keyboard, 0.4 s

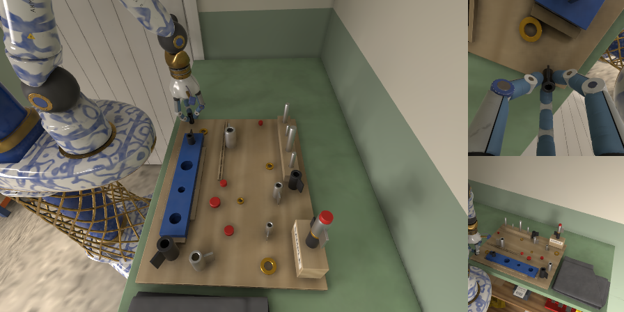R -166 504 614, 0 100 0, -99 0 12, 15, tips 0 -13 148, 16 9 147, -13 8 148. Base. Camera 1402, -3 76 65, 100 4 0

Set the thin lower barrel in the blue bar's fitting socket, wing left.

> r9 s1 x15 thumb 0 11 -5 index -13 -9 -7 middle 10 -6 -8
